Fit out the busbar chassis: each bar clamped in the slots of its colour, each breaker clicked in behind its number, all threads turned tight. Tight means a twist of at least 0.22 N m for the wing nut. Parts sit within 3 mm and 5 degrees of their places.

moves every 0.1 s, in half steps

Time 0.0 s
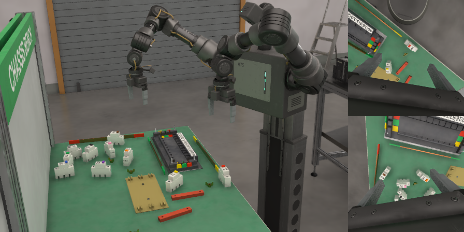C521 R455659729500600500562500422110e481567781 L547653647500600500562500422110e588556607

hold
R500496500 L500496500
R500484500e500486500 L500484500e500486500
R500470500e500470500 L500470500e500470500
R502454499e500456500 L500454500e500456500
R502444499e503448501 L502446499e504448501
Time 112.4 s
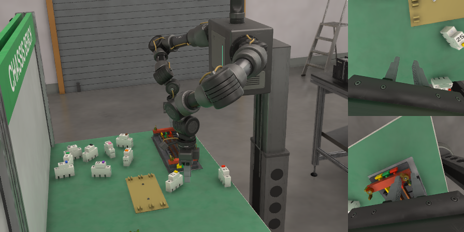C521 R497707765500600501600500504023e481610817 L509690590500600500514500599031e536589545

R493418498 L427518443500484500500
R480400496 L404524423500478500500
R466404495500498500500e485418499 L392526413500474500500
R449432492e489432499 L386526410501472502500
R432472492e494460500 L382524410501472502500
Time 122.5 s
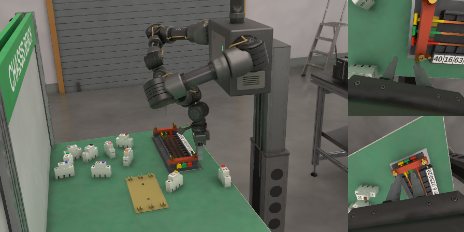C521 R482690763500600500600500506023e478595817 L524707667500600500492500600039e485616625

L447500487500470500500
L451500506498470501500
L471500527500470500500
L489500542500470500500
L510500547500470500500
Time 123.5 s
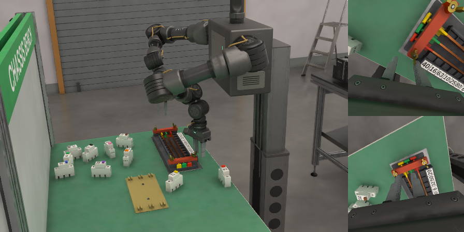C521 R482690763500600500600500506023e478595817 L525707675500600500444500583038e484616636

L512500460500470500500
L486500452500470500500
L464500457500470500500
L456500477500470500500
L460500506500470500500
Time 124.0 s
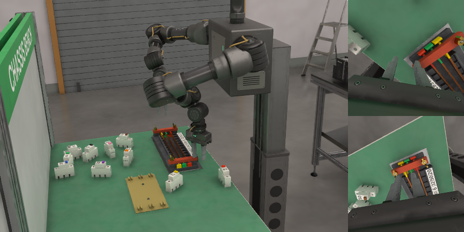C521 R482690762500600500600500506023e478595817 L524707666500600500425500566038e484615625

L469500528500470500500
L483500544500470500500
L506500559500470500500
L528500562500470500500
L542500547500470500500
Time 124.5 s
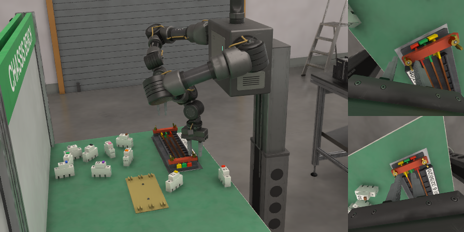C521 R482690762500600500600500506023e478595817 L521707676500600500410500543038e484616634

L544500518500470500500
L542500494500470500500
L533500474502472499500e504506501
L515500452500472500500e500502468
L494500445500470500500e497496444
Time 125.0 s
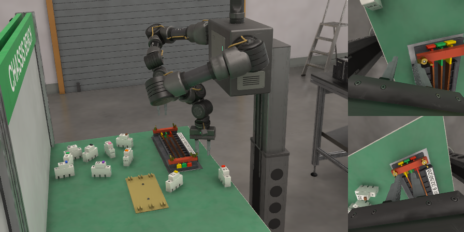C521 R482690763500600500600500506023e478595817 L529707674500600500402500519039e485618637

L477500457500470500500
L464500481500470500500
L459500504500470500500
L460500526500470500500
L471500552500470500500
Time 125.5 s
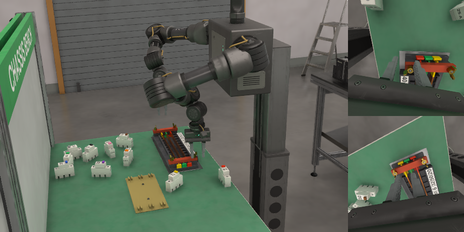C521 R482690762500600500600500506023e478595817 L522708671500600500400500493038e485616628

L482500557500474500500
L490502525500484500500
L492504490
L497502478
hold
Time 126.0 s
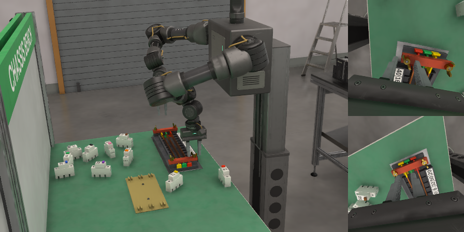C521 R482690763500600500600500506023e478595817 L519708675500600500402500481038e485616630

hold
L501500502500500500469
hold
L501500502
hold
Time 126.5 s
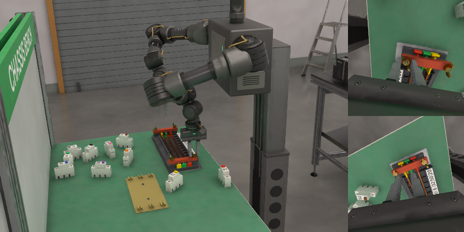C521 R482690763500600500600500506023e478595817 L519708675500600500402500481016e485616630

hold
hold
hold
hold
hold
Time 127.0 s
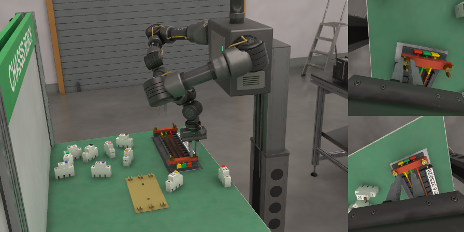C521 R482690763500600500600500506023e478595817 L519708675500600500402500481013e485616630

L502500499500542500500
L502500499500586500500e497488510
L502500499500612500500
L500500500500612500500
L500500500500612500500
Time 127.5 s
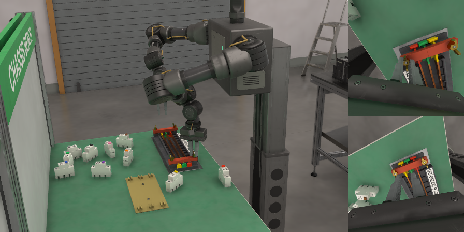C521 R482690763500600500600500506023e478595817 L519708675500600500410500544013e484614632

L500500500500614500500e495486510
L500500500500614500500
L498500501500614500500
L498500501500614500500
L498500501500614500500e495484510
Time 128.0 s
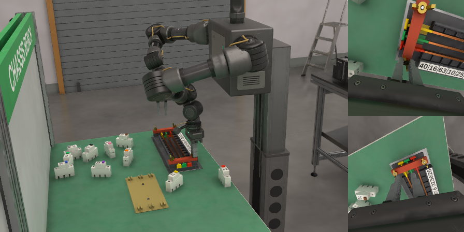C521 R482690762500600500600500506023e478595817 L519708675500600500484500599013e483612634

L498500501500614500500
L499500503500614500500e500506494
L499500503500614500500
L499500503502614499500
L499500504502612499500
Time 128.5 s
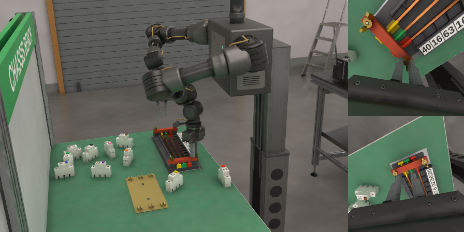C521 R482690762500600500600500506023e478595817 L519708674500600499565500576013e483611634

L499500504502614499500
L499500504500614500500e501508496
L499500504500614500500
L499500504502614499500
L502500506502608499500
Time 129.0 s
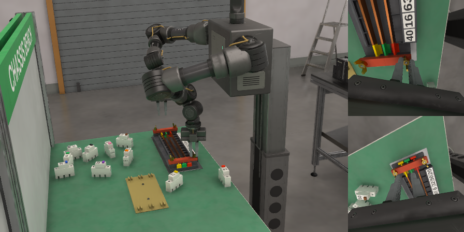C521 R482690762500600500600500506023e478595817 L519708674500600499598500482014e483611634

L502500506502572499500
hold
hold
hold
L500500500500500500500
hold
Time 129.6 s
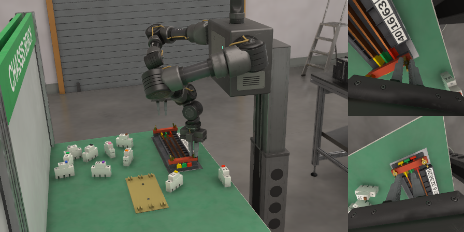C521 R482690762500600500600500506023e478595817 L519708674500600500588500453014e483610635

hold
hold
L501500502500500500510
hold
L501498504502502499500
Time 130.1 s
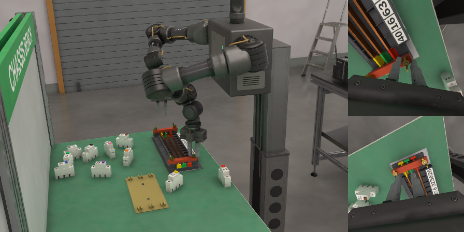C521 R482690762500600500600500506023e478595817 L519708675500600500588500453024e483610635

hold
R499500498500500500538
R489502493500502500500 L502486499
R476504487500504500500 L502470499
R449510475500510500500 L499442496
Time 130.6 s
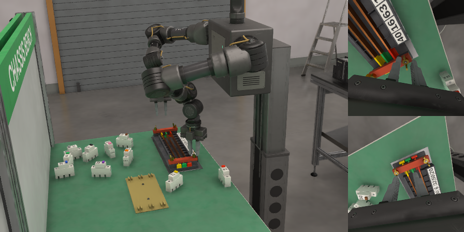C521 R481690762500600500600500505033e477595816 L519706675500600500588500452024e482608635

R421516462500514500500 L495418487500498500500
R398522451500518500500 L489420455498492501500
R387524444501520502500 L481442420499486498500
R382524439501522502500e460508421 L473470386499482498500
R379522438501522502500 L469488369500478500500
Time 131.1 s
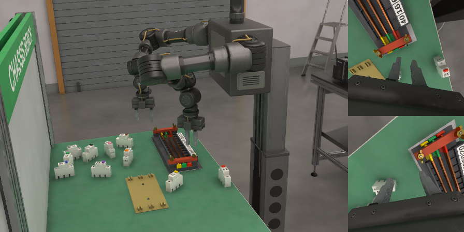C521 R459695752500600500600500491061e469597802 L516690665500600500591500458024e481593620

R385520442501522502500 L467498361500476500500e546480321
R398520449500520500500 L468500363500476500500e565480321
R421516462500514500500 L469500369500478500500e580476333
R447512476499510503500 L473500380500480500500e590488350
R473506490 L479500408500484500500e582506389
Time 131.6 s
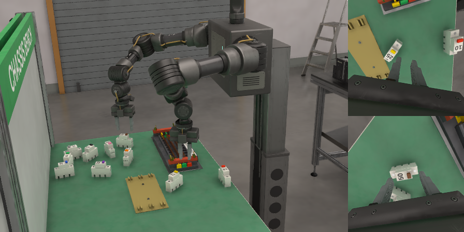C521 R434700739501600500597499476061e462601783 L507690629500600501597500477024e496588578

L484498436498488501500e560510422
L493500467498494501500
R501500502500500500500
hold
hold
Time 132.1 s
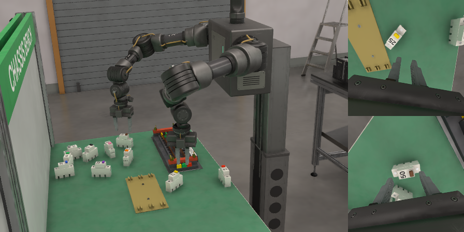C521 R432700739500600500597500475061e462601782 L505690621500600500598500483024e505590568

hold
R501520497500502500500
R501540497500504500500
R502554499
R501550502
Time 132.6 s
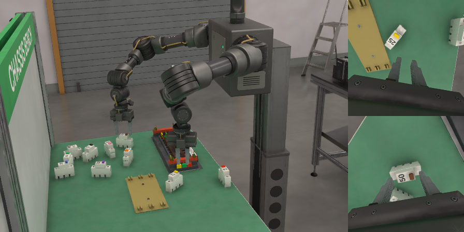C521 R432706738500600500596500473061e463605780 L505690621500600500598500483024e505590568

R500532500
R500512500
hold
R503500501500500500472
hold
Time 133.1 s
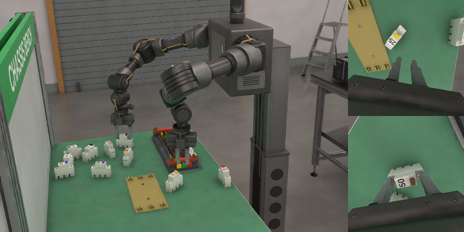C521 R432711738500600500596500473061e463608779 L505690621500600500598500483024e505590568

hold
hold
hold
hold
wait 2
R500484500
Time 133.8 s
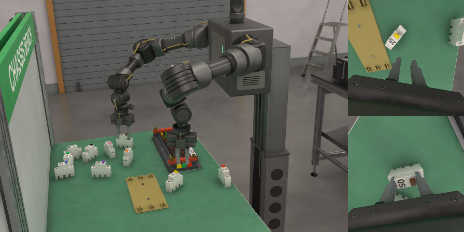C521 R432711738500600500596500473044e463608779 L505690621500600500598500483024e505590568

R504464499
R519430500501496502500
R543406502500490500500e497436541
R578410505500480500500e506438555
R609428509500472500500e510452554
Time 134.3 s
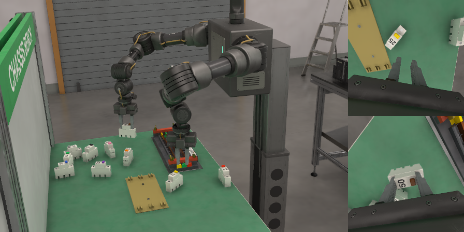C521 R440695739499600500598501479044e463597787 L505690621500600500598500483024e505590568

R632460509500466500500e514480546
R641484510501464497500e511498532
R645498509501464497500e508510516
R645506509501464497500e503518503
R636518508499466498500e501530491
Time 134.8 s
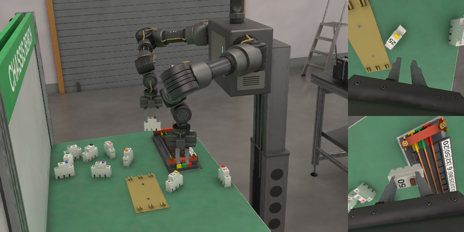C521 R473690741499600500600501508044e466596795 L505690621500600500598500483024e505590568

R619532508499470498500
R582538504499480498500
R543536502
R513524500
hold
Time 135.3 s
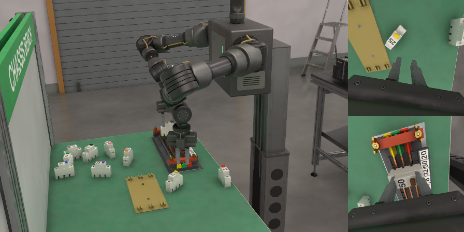C521 R491698742500600500597500523044e466606792 L505690621500600500598500483024e505590568

R500500500500498500500
hold
hold
R500510500
R500524500
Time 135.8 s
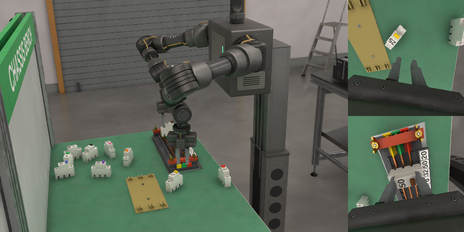C521 R491698741500600500597500524044e466606792 L505690621500600500598500483024e505590568

R503534501
R503536501
R500536500
R500530500
R500522500
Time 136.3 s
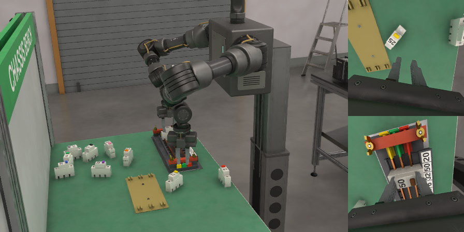C521 R491704742500600500597500524044e468611793 L506690621500600500598500483024e505590568

R500514500500502500500
R500504500
R500496500
hold
hold
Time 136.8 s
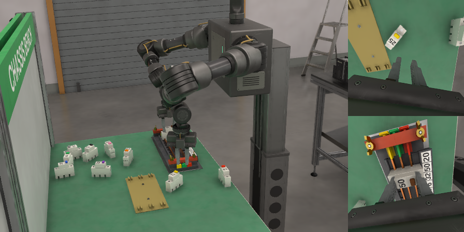C521 R491704742500600500597500524044e468611793 L505690621500600500598500483024e505590568

hold
hold
hold
R500496500500502500510
hold
R500498500
